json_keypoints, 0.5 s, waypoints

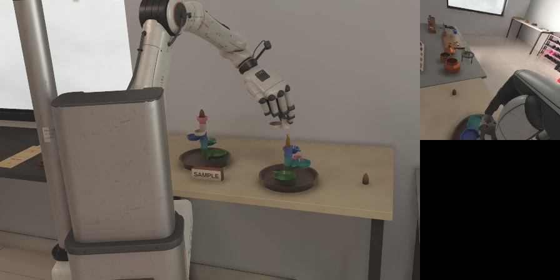R 480 -420 226, 16 -33 -93, -90 -44 0, 9, tips 21 44 176, 22 85 178, 9 64 89, -14 60 80, -31 59 73. Camera -998 -198 668, 95 2 -32, 0 -100 -6
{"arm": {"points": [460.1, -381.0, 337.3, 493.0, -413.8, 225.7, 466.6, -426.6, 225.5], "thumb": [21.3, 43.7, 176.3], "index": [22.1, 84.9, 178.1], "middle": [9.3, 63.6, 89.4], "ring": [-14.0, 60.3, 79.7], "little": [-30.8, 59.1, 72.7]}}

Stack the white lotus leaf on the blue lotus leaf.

{"arm": {"points": [452.8, -382.0, 334.0, 477.0, -417.5, 221.5, 458.3, -424.7, 221.5], "thumb": [24.4, 54.6, 173.3], "index": [24.1, 74.0, 175.1], "middle": [9.3, 64.6, 88.4], "ring": [-14.2, 60.7, 79.4], "little": [-30.8, 60.1, 71.7]}}
